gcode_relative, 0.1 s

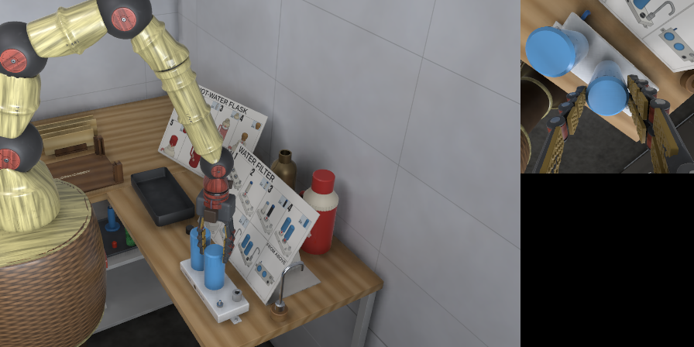R 479 -97 151, 0 1 -100, 78 -63 -1, 56. Camera 85 -1185 1156, 36 76 -55, 92 -39 5

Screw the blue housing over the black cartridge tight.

G91 G1 X0.0 Y0.1 Z0.0 A0.0 B0.0 C-1.0 S43.8
